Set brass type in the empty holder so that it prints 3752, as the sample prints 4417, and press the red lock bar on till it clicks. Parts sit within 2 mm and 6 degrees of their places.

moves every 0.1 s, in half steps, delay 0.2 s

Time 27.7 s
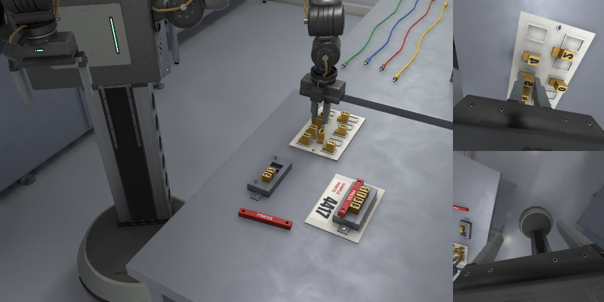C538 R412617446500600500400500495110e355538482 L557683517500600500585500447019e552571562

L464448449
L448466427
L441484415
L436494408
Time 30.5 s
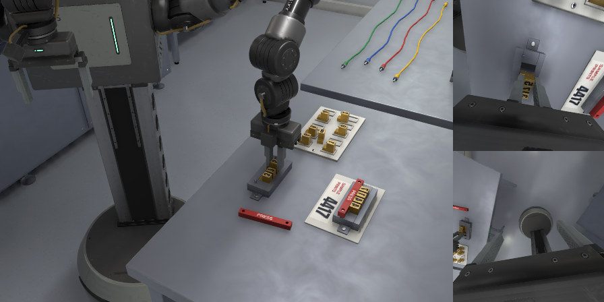C538 R412617447500600500400500495110e355538482 L521685468500600500585499447019e546574508

hold
hold
hold
L500500500500500500515
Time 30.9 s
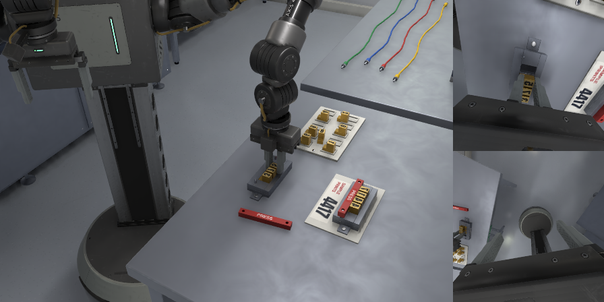C538 R412617447500600500400500495110e355538482 L522687468500600500585500447019e546575507

L500500500500500500512
hold
hold
L500498502
L500484502
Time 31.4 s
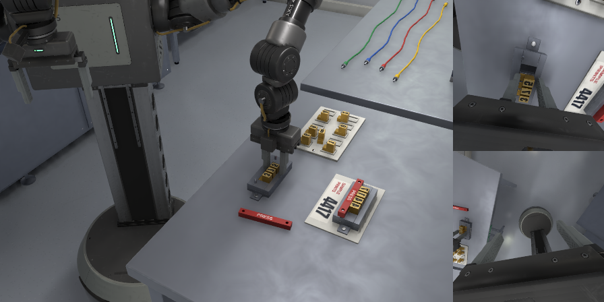C538 R412617446500600500400500495110e355538482 L522687468500600500585500447031e546575507

L502466502
L517450516
L535444536
L555456557
